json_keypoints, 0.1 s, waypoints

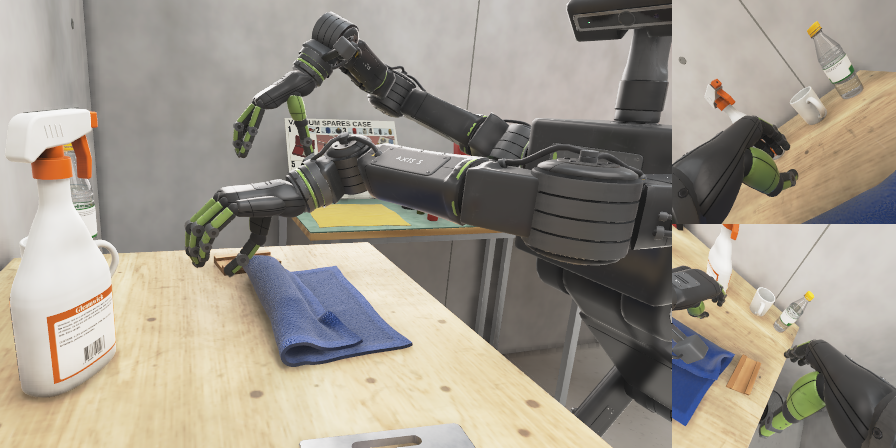R 514 -288 196, 0 0 -100, 100 -3 0, 96, tips 15 -12 123, 21 105 124, 4 106 125, -12 107 122, -28 104 102. L 650 -79 79, 45 -1 -89, -89 4 -45, 31, tips 15 -24 124, 21 -69 125, 4 -70 125, -12 -70 121, -28 -72 109. Base. Camera 739 543 296, -37 -89 -26, -93 37 5
{"right": {"points": [513.9, -288.1, 316.5, 456.0, -286.3, 196.4, 572.0, -290.3, 196.5], "thumb": [15.3, -12.1, 123.1], "index": [21.4, 105.1, 124.4], "middle": [4.2, 106.5, 125.4], "ring": [-12.3, 106.8, 121.7], "little": [-28.5, 104.1, 102.4]}, "left": {"points": [596.5, -77.5, 185.7, 627.8, -78.3, 67.1, 673.0, -80.1, 89.9], "thumb": [15.1, -23.9, 124.2], "index": [20.7, -69.4, 125.4], "middle": [4.1, -69.6, 125.2], "ring": [-12.3, -70.2, 121.3], "little": [-27.9, -71.7, 109.3]}, "base": [0.0, 0.0, 0.000]}

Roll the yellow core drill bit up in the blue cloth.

{"right": {"points": [514.1, -289.4, 318.5, 456.6, -288.4, 198.2, 572.6, -291.6, 198.7], "thumb": [15.3, -12.9, 123.0], "index": [21.5, 105.7, 124.3], "middle": [4.4, 106.9, 125.7], "ring": [-12.3, 106.9, 121.7], "little": [-28.4, 104.4, 102.6]}, "left": {"points": [599.4, -80.6, 185.1, 631.3, -81.8, 66.7, 676.9, -83.7, 90.1], "thumb": [15.1, -23.9, 124.3], "index": [21.1, -69.4, 124.8], "middle": [4.0, -69.5, 125.1], "little": [-27.9, -71.8, 109.2]}, "base": [-0.1, -0.3, 0.000]}
